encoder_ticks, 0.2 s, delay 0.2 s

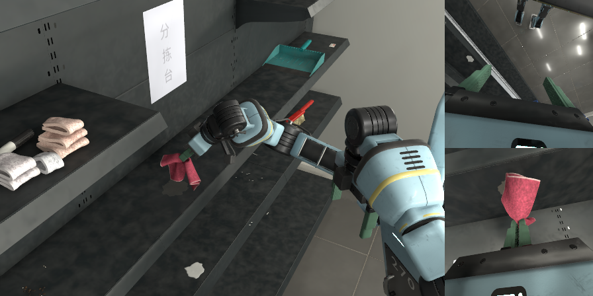R joints 113 56 -60 93 -128 110 -120, 559 -472 1262, 49 -44 -76, 67 74 0, 4. L joints 148 1 -73 80 -50 110 -87, 293 -57 1348, 0 0 -100, 0 100 0, 110. Torso joints 471. Camera 735 515 1949, -23 -80 -55, -96 27 1
3333,2690,1370,3104,589,3298,681,4,3737,2055,1221,2962,1474,3297,1062,110,471

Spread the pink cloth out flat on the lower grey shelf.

3356,2706,1340,3139,619,3300,709,3,3739,2055,1222,2963,1475,3297,1063,110,470
